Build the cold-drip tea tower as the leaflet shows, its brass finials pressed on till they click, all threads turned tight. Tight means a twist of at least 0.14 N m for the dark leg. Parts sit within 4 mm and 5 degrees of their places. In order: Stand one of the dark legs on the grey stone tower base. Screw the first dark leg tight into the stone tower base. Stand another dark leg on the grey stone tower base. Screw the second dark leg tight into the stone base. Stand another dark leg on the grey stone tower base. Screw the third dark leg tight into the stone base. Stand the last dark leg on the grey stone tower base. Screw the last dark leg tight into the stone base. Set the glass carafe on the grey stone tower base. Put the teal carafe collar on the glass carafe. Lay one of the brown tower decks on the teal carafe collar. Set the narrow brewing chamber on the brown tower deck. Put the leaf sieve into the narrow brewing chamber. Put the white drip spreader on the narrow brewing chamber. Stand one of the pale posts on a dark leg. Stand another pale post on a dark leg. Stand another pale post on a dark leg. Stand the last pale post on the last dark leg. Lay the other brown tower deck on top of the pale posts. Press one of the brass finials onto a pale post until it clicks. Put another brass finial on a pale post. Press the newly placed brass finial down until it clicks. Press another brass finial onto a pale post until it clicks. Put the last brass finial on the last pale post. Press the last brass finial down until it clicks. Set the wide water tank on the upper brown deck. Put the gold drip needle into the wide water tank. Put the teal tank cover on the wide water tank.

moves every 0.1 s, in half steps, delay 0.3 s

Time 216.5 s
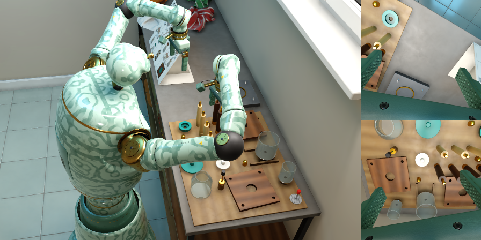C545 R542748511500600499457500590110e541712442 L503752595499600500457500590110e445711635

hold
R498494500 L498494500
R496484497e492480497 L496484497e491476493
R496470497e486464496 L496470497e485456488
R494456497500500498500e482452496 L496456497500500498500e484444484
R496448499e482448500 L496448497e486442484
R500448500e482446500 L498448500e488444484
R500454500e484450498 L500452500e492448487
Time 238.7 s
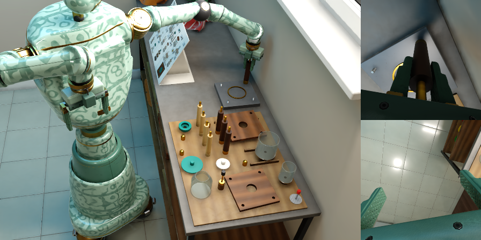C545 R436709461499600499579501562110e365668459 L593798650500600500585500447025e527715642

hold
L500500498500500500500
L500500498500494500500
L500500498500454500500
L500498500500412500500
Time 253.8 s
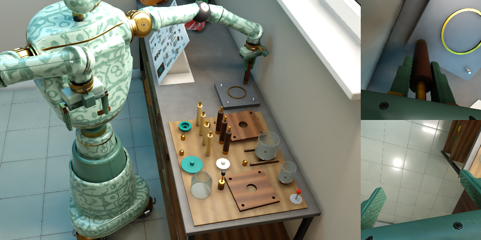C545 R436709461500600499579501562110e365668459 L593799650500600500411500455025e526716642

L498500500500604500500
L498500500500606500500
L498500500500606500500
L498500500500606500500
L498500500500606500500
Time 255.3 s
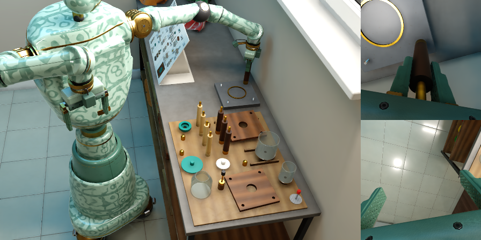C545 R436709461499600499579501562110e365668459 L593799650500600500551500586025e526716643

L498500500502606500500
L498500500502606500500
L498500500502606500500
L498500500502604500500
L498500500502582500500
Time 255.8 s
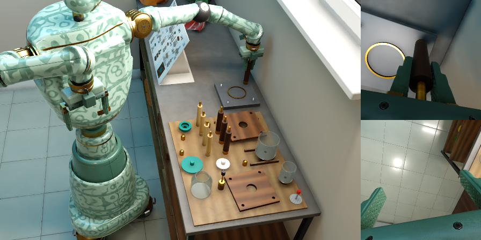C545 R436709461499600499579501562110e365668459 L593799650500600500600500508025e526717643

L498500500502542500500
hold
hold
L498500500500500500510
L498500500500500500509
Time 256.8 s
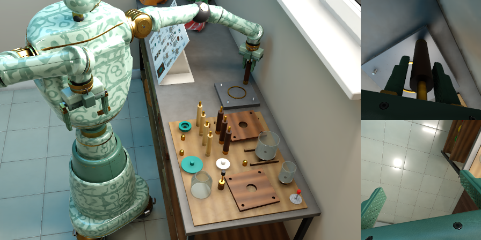C545 R436709461500600499579501562110e365668459 L593799650500600500583500445034e526717643

L500498500500388498500
L500498500500384500500
L498498500500384500500
L498500498500384500500
L500500500500384500500
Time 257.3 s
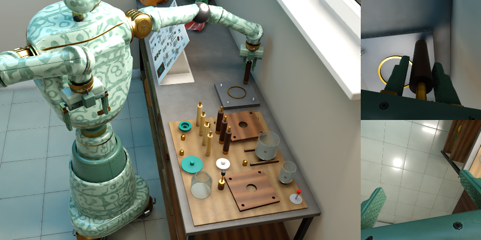C545 R436709461499600499579501562110e365668459 L593799650500600501600500505034e526717643

L500498500500384500500
L500498500500384498500
L498498500500384498500
L498500500498384500500
L500500500498384500500
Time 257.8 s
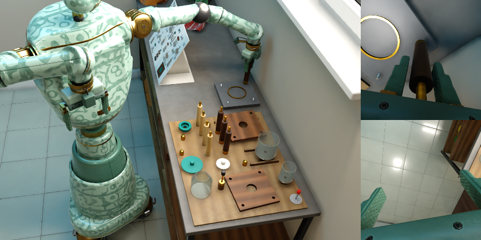C545 R436709461500600499579501562110e365668459 L593799650500600501546500589034e526717643

L500500500500384500500
L498498500500384500500
L498498500500386500500
L500498500500386500500
L500500500500384498500
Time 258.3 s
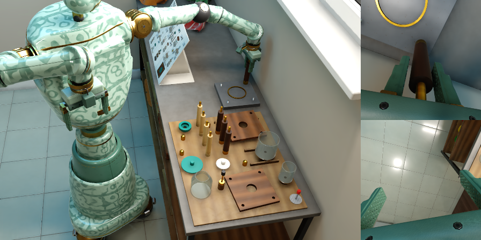C545 R436709461499600499579501562110e365668459 L593799650500600501446499584034e526717643

L500500500500382498500
L500498500500384500500
L500498500500392500500
L500500500500432500500
L498500500500474498500
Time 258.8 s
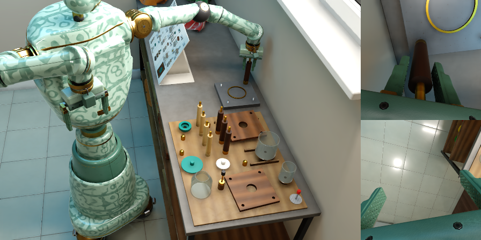C545 R436709461500600499579501562110e365668459 L593799650500600501400500496034e526717642

hold
L500498500500500500481
hold
hold
hold
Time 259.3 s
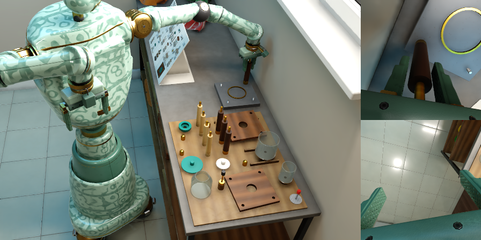C545 R436709461500600499579501562110e365668459 L593799650500600501410500457034e526716643

L500500500500508500500
L500500500500542500500
L498500500500580500500
L500500500500600500500
L500500500500606500500
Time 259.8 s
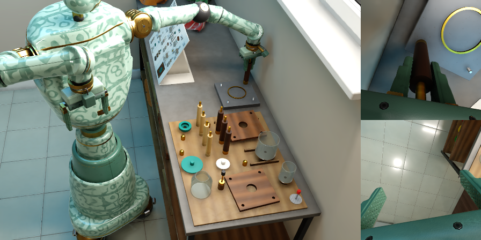C545 R436709461500600499579501562110e365668459 L593799650500600501408500461025e526717642

L498500500500606500500
L500500500500606500500
L500500500500604500500
L498500500500606500500
L498500500500606500500
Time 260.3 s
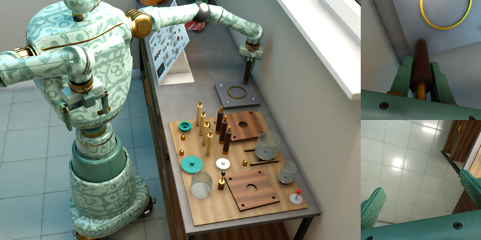C545 R436709461500600499579501562110e365668459 L593799650500600500413500548025e526717643

L500500500502606500500
L500500500502606500500
L498500500500606500500
L498500500502606500500
L500500500502604500500
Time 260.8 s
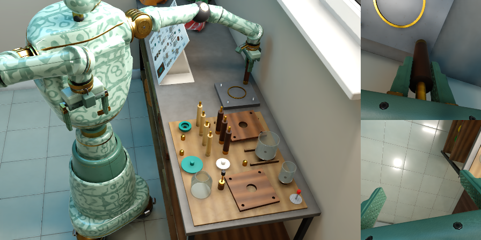C545 R436709461500600499579501562110e365668459 L593799650500600500489500599025e526717643

L500500500502606500500
L498500500502606500500
L498500500502606500500
L500500500502606500500
L500500500502606500500
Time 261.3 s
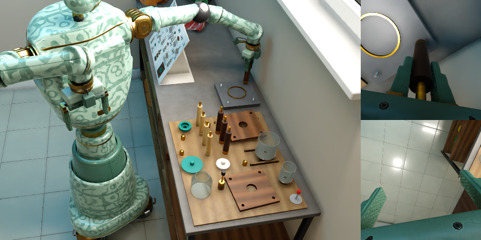C545 R436709461500600499579501562110e365668459 L593799650500600500574500567025e526717643

L500500500502606500500
L498500500502606500500
L498500500502598500500
L500500500502564500500
hold
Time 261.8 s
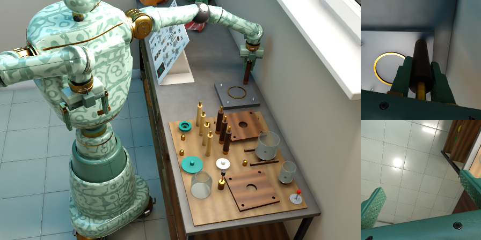C545 R436709461500600499579501562110e365668459 L593799650500600500598500479025e526718643

hold
hold
L500500500500500500510
L500500500500500500509
hold
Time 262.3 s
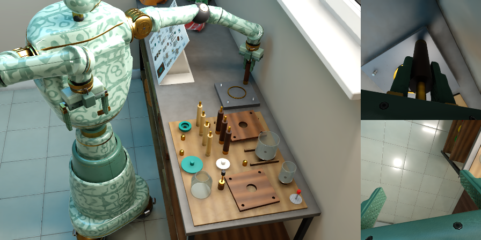C545 R436709461500600499579501562110e365668459 L593799650500600500583500444025e526718643

hold
L498498502502476500500
L498498502502430500500
L500498500500396498500
L500498500500386498500
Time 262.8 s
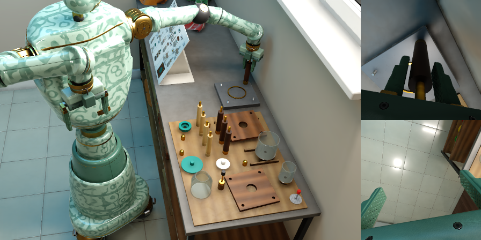C545 R436709461500600499579501562110e365668459 L593799650500600500584500445034e526718643

L498500500500384500500
L498500500498384500500
L500500500498384500500
L500498500500384500500
L500500498500384500500
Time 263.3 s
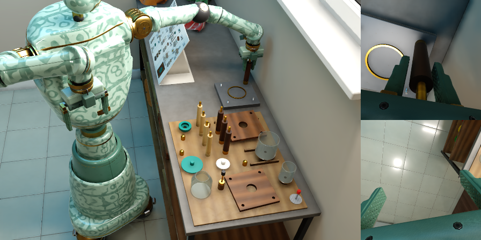C545 R436709461500600499579501562110e365668459 L593799650500600500590500543034e526717643

L498498500500384500500
L498498500500384500500
L500498502500384500500
L500500500500384498500
L498500500500384498500
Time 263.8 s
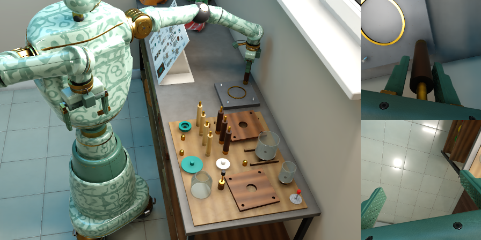C545 R436709461500600499579501562110e365668459 L593799650500600501508499600034e526717643

L498498500500384500500
L498500500498384500500
L500500500498384500500
L500498500500384500500
L500498500500384500500
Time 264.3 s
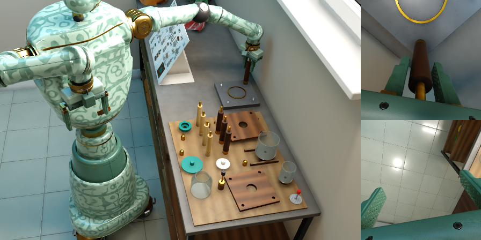C545 R436709461500600499579501562110e365668459 L593799650500600500418500557034e526717643

L500498500500384498500
L500500500500410498500
L500500500500454500500
hold
hold
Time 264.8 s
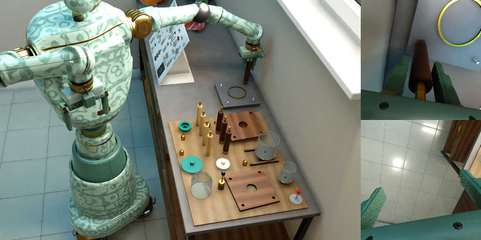C545 R436709461500600499579501562110e365668459 L593799650500600500407500463034e526717643

L500498500500502500481
hold
hold
hold
L498498500500524500500
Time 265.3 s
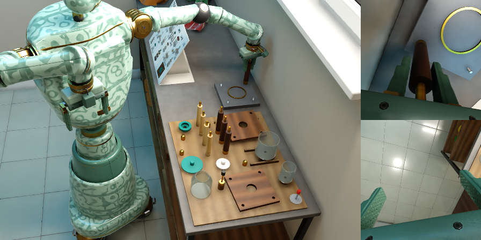C545 R436709461500600499579501562110e365668459 L593799650500600500409500458025e526718642

L498500500500566500500
L498500500500600500500
L498500500500610500500
L500500500500612500500
L500500500500614500500
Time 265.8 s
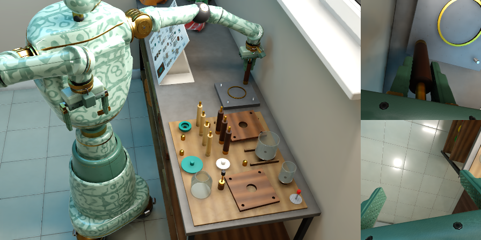C545 R436709461500600499579501562110e365668459 L593799650500600500400500498025e526718643

L500500500500614500500
L500500500500612500500
L500500500500612500500
L500500500500614500500
L500500500500614500500
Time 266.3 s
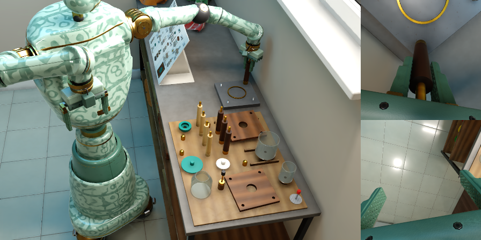C545 R436709461500600499579501562110e365668459 L593799650500600500445500583025e526718643

L500500500500612500500
L500500500500612500500
L500500500500614500500
L500500500500614500500
L500500500500612500500
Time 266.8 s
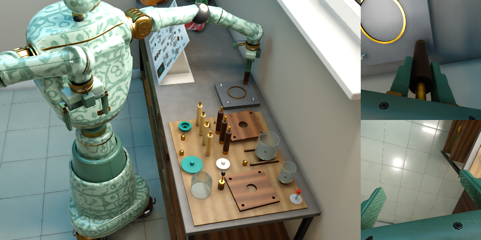C545 R436709461500600499579501562110e365668459 L593799650500600500542500591025e526718643

L500500500500612500500
L500500498500614500500
L500500498500614500500
L500500498500612500500e502494498
L498500500500596500500
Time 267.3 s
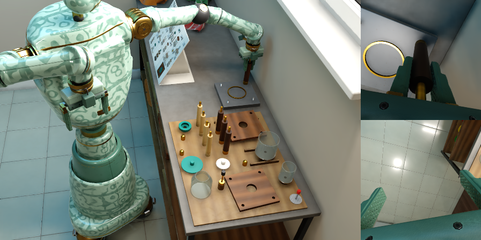C545 R436709461500600499579501562110e365668459 L593799650500600500599500512025e525719643

L498500498500566500500
L498500498500536500500
hold
hold
hold
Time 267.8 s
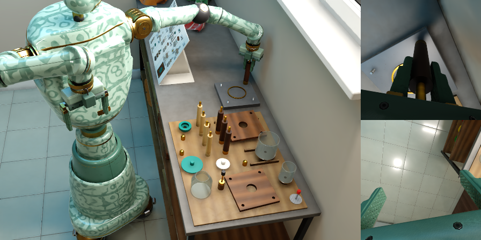C545 R436709461499600499579501562110e365668459 L593799650500600500583500444025e526718643

L498498500
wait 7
L498498500500500500510
L498498500500500500509
hold
hold
L500500500500490500500
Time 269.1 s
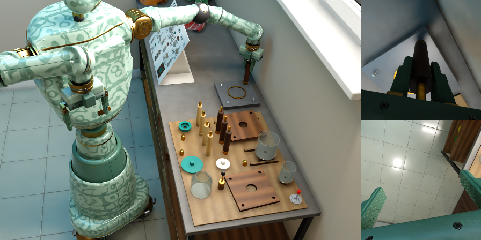C545 R436709461499600499579501562110e365668459 L593800650500600500582500443035e526718643

L500500500500454500500
L500500500500416500500
L500500500500398500500
L498500500500404500500
L498498500500440500500
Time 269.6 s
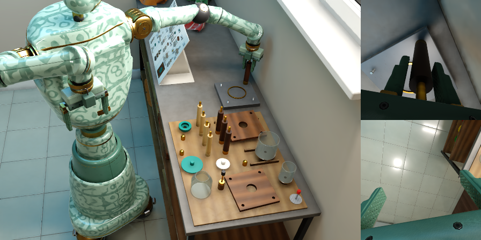C545 R436709461500600499579501562110e365668459 L593800650500600500592500462034e526718643

hold
L500498500500496500500
L500500500500500500481
hold
hold
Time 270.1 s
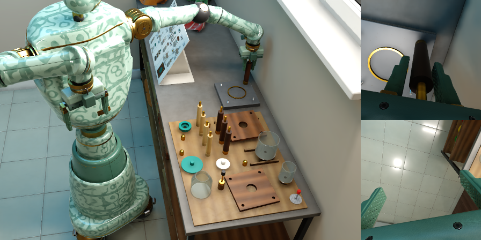C545 R436709461500600499579501562110e365668459 L593799650500600500599500516034e526718643

hold
L498500500500504500500
L498500500500518500500
L498500500500532500500
L498500500500540500500
L500500500500538500500
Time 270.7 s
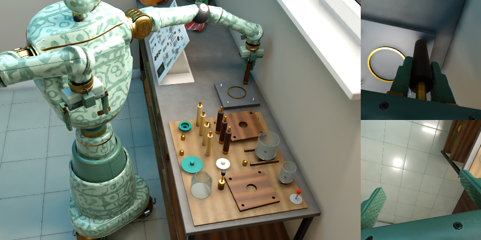C545 R436709461500600499579501562110e365668459 L593799650500600500599500514025e526718643

L500500500500524500500
hold
hold
L498500500500512500500
L498500500500522500500
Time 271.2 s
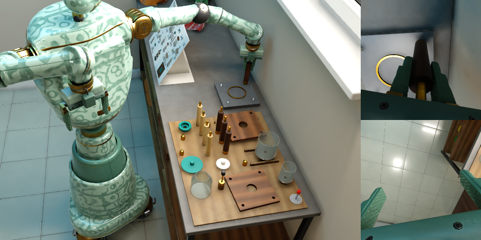C545 R436709461500600499579501562110e365668459 L593799650500600500599500488026e526718643

L498500500500518500500
hold
hold
L500500500500500500521
hold
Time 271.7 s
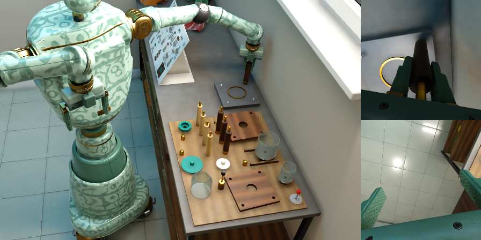C545 R436709461499600499579501562110e365668459 L593799650500600500598500478025e526718643

hold
hold
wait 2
L498486500
L498468500
L500440502
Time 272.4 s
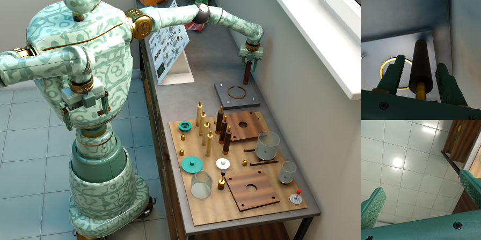C545 R436709461500600499579501562110e365668459 L593800650500600500598500478046e526718643

L500416500
L493398495
L480394487e479398511
L459414463500500500500e464402521
L437446440500498500500
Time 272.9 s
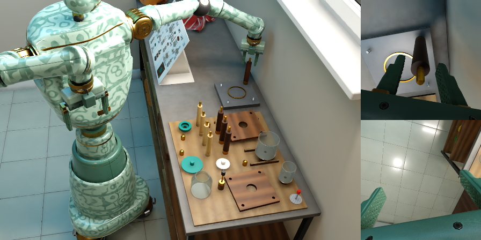C545 R436709461499600499579501562110e365668459 L593786650500600500598500478046e525701644

L433476418498496502500
L441494403498496502503
L452504393498496502500
L455506391498496500500
L457506389498494500500e510474468
